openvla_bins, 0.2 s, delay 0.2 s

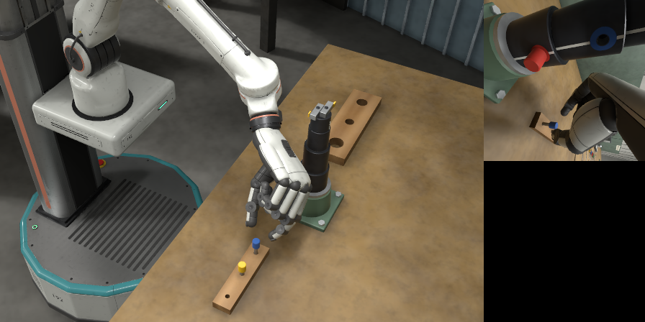R 45 131 1234, -40 90 17, 78 44 -44, 18, tips 21 39 177, 22 94 178, 9 62 105, -14 57 94, -31 55 85. Base. Camera 1043, 0 -71 -70

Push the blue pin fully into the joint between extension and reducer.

126 133 129 128 128 128 34 128 128 128 128 128 128 128 128 128 128 128 128 128 128 128 128 128 128
